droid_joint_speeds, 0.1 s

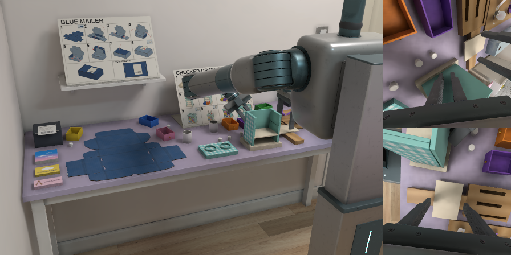R joints 72 36 -89 101 -106 83 -27, 591 -178 57, 0 0 -100, 100 3 0, 94. L joints 69 17 -86 64 -64 82 -149, 580 -7 63, -51 -46 -73, -1 -84 54, 20. Torso joints 764. Base. Camera -877 820 762, 87 -30 -39, -33 -95 1

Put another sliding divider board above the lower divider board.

[-0.03, -0.01, -0.01, -0.03, -0.03, -0.03, -0.01, 0.26, 0.00, 0.00, 0.00, 0.00, 0.00, 0.00, 0.00, 0.84, 0.000, 0.000, 0.000, 0.00]
